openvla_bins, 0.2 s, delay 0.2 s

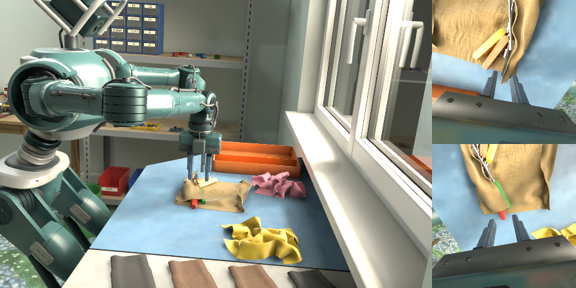R -48 88 1173, -6 96 29, 100 7 -6, 36. L -64 78 1386, -5 96 27, -100 -7 5, 28. Base. Camera 1242, 6 -96 -28

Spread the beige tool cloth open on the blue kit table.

128 128 128 128 128 128 83 128 130 129 128 128 128 59 128 128 128
